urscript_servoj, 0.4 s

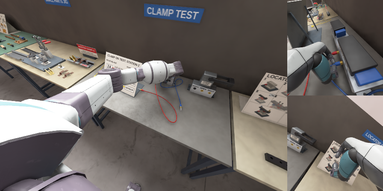R joints 26 51 5 117 44 -75 18, 660 -456 312, 30 0 -95, 95 0 30, 11, tips 24 36 134, 26 81 135, 9 55 93. L joints 72 24 -75 69 34 -98 142, 835 208 38, 29 -8 -95, 7 -99 10, 0, tips 24 -46 132, 27 -68 135, 9 -56 79. Torso joints 561. Base. Head 26 49. Camera 105 35 679, 59 29 -75, 44 -90 0
servoj([0.4610, 0.8857, 0.0834, 2.0354, 0.7651, -1.3129, 0.3210]) # right
rq_move(231) # right
set_thumb([0.024, 0.036, 0.134]) # right
set_index([0.026, 0.081, 0.135]) # right
set_middle([0.009, 0.055, 0.093]) # right
servoj([1.2493, 0.4261, -1.3129, 1.1976, 0.5996, -1.7022, 2.4811]) # left
rq_move(255) # left
set_thumb([0.024, -0.046, 0.132]) # left
set_index([0.027, -0.068, 0.135]) # left
set_middle([0.009, -0.056, 0.079]) # left
set_torso([0.561])
set_base([0.000, 0.000, 0.0000])
set_head([0.4612, 0.8474])

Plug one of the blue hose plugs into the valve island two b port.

servoj([0.4572, 0.8847, 0.0828, 2.0333, 0.7645, -1.3111, 0.3198]) # right
set_thumb([0.025, 0.036, 0.133]) # right
servoj([1.2437, 0.4337, -1.3099, 1.2144, 0.5989, -1.7076, 2.4767]) # left
set_thumb([0.025, -0.046, 0.131]) # left
set_index([0.027, -0.069, 0.133]) # left
set_middle([0.009, -0.055, 0.087]) # left
set_base([0.000, 0.000, -0.0008])
